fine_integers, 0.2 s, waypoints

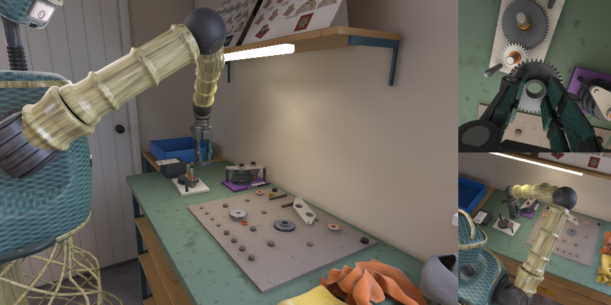R 648 140 156, 0 1 -100, 100 -1 0, 31. Base. Camera 236 -998 499, 42 87 -26, 90 -43 0
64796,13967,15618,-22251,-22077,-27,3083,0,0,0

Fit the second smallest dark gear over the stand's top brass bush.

62470,18441,15670,-22152,-22180,-28,0,2,4,1
